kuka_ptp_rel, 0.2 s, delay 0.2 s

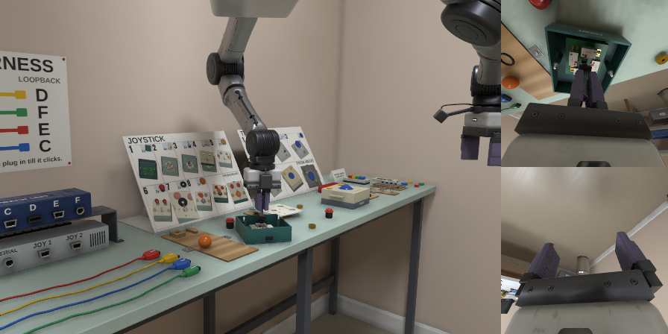R joints 59 -6 -88 50 62 -74 60, 537 87 247, 0 0 -100, 0 100 0, 94. L joints -27 50 -53 110 3 -55 -14, 42 280 86, 0 1 -100, 98 18 0, 8. Torso joints 735. Base. Camera -45 -825 362, 5 99 -15, 100 -5 1

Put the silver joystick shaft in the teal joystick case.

L: PTP_REL {A1 0.45, A2 -0.68, A3 -0.37, A4 -2.02, A5 -0.12, A6 1.63, A7 -0.64}
L: GRIP(5.3)
